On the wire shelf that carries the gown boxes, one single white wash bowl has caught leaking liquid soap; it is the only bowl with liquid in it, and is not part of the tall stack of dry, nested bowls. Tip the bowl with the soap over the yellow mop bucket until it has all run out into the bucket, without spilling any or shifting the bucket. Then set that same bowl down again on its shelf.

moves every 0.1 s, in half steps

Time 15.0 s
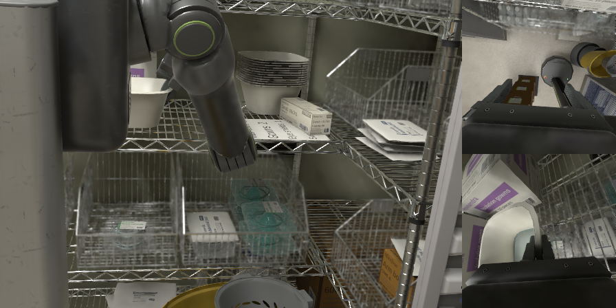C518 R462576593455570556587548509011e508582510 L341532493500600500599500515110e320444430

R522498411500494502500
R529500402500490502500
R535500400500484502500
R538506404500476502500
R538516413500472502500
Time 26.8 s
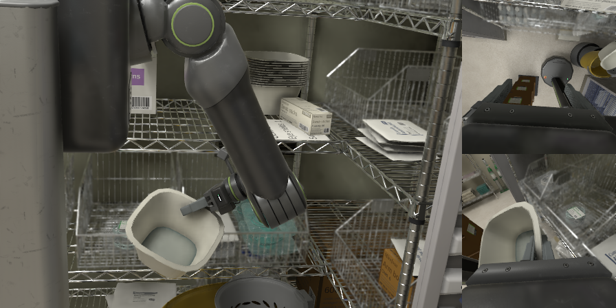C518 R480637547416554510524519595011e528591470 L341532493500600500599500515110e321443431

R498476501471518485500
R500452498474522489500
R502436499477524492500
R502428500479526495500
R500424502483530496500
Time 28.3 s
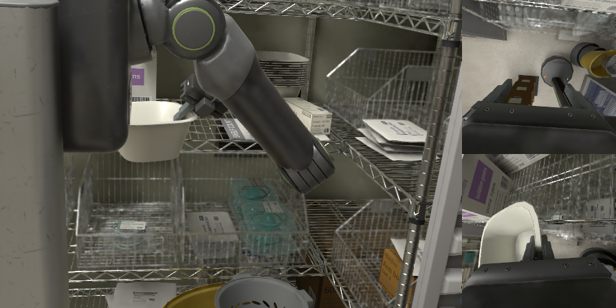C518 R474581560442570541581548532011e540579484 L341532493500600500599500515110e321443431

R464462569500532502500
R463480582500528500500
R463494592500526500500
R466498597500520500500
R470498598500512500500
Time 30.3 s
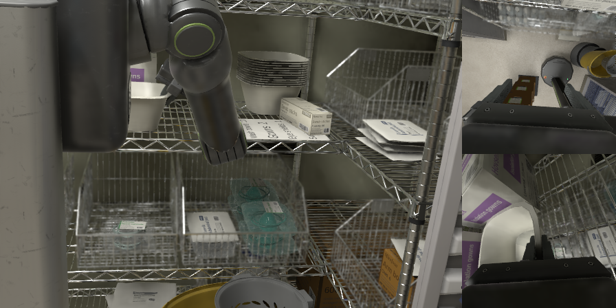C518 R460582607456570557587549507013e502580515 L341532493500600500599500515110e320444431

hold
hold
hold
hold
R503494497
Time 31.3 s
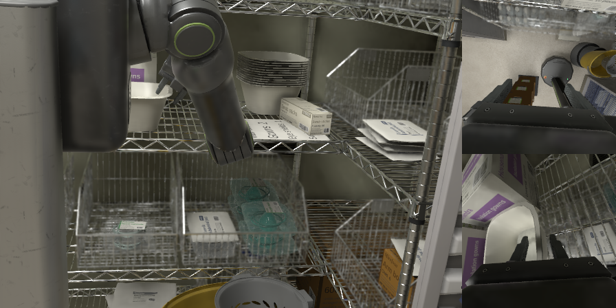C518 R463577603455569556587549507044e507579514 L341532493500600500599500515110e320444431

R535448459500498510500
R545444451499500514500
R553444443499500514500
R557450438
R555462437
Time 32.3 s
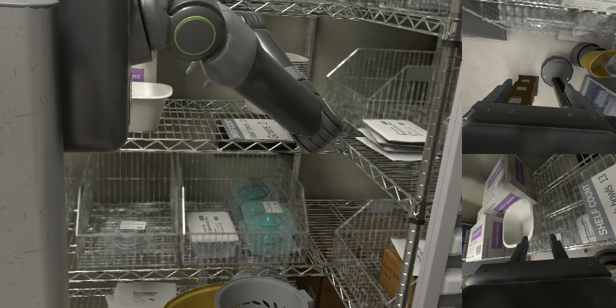C518 R484560579449565556581558507044e547563498 L341532493500600500599500515110e320443431

hold
hold
hold
hold
hold
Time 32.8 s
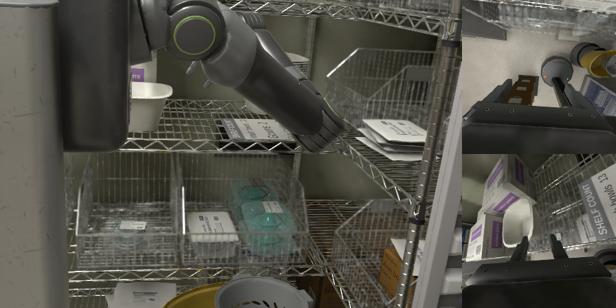C518 R484560579448565556581558508044e548563498 L341532493500600500599500515110e320443431

hold
hold
hold
hold
hold
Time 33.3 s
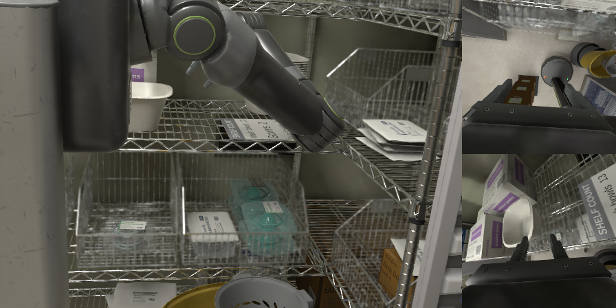C518 R484560579448565556581558508044e548563498 L341532493500600500599500515110e320443431

hold
hold
hold
hold
hold
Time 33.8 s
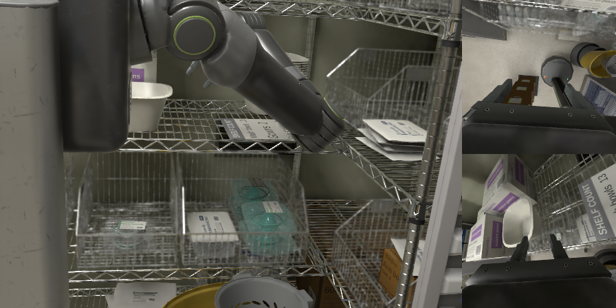C518 R484560579448565556581558508044e548563498 L341532493500600500599500515110e320443431

done
